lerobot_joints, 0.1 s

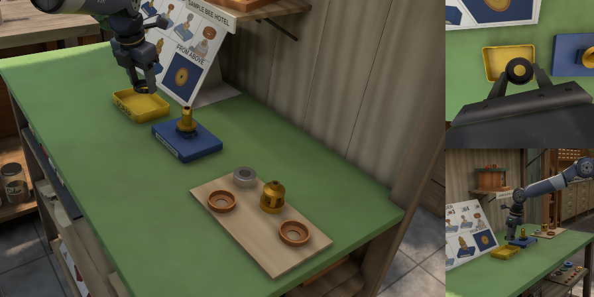R joints -20 58 50 -5 59 20, 681 208 952, 24 1 -97, 3 -100 0, 55. Torso joints 523. Base. Camera 63 -524 1436, 65 49 -58, 64 -77 7
{"j1.pos": -19.9, "j2.pos": 57.6, "j3.pos": 49.9, "j4.pos": -4.7, "j5.pos": 59.3, "j6.pos": 20.1, "grip.pos": 50, "t1.pos": 523.5, "forward.pos": 0.0, "left.pos": 0.0, "turn_left.pos": 0.0}

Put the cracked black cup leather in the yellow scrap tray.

{"j1.pos": -22.4, "j2.pos": 61.3, "j3.pos": 46.5, "j4.pos": -5.2, "j5.pos": 59.1, "j6.pos": 22.8, "grip.pos": 41, "t1.pos": 523.5, "forward.pos": -0.1, "left.pos": 0.2, "turn_left.pos": 0.0}
